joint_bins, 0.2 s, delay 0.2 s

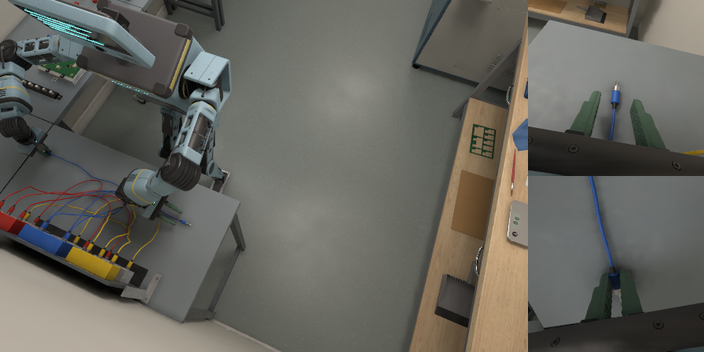R joints 75 72 -65 111 76 -83 126, 420 -399 866, 1 0 -100, 100 3 1, 12. L joints 119 16 -131 97 81 -105 -12, 462 264 887, 2 82 -58, 100 -3 -1, 40. Torso joints 446. Base. Camera 662 726 2174, -35 -15 -92, -39 92 0

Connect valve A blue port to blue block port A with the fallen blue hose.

128 128 128 128 128 128 128 0 126 127 123 124 128 133 128 94 128 128 128 128
